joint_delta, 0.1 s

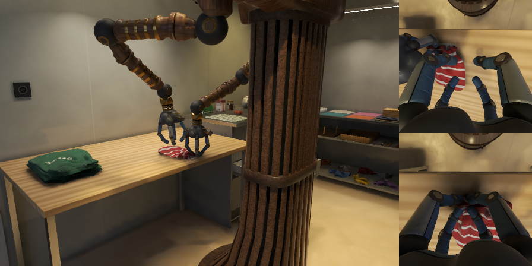R joints 36 66 -124 108 54 -69 41, 486 -74 817, 0 0 -100, 70 71 0, 21, tips 0 -22 177, 19 0 175, 0 19 175, -19 -1 175. L joints 34 94 -132 120 68 -40 48, 502 91 929, 0 -21 -98, -72 68 -14, 59, tips 0 40 179, 39 0 179, 0 -39 179, -39 0 179. Torso joints 495. Base. Camera -684 1085 1319, 69 -69 -22, -71 -70 0

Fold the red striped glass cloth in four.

R504500497502500501499525t500491503i515499504m500517505r483502505 L500500500500500500500499t500500500i500500500m500500500r500500500 B500500500
